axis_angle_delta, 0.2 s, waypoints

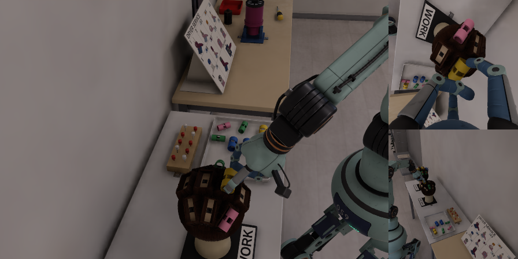R 439 -40 262, 31 -33 -89, 69 -56 45, 51, tips 0 29 102, 31 19 147, -31 18 146. Base. Camera 738 389 867, -31 -69 -65, -89 46 -5

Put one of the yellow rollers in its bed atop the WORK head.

position: -0.2 -0.4 -0.4; rotation: 0.75 -0.60 0.28 2.7; gripper: 3.7; thumb: 0.0 0.0 0.1; index: -0.4 -0.1 -0.1; middle: 0.4 -0.1 -0.1
base: 0.1 0.0 0.0
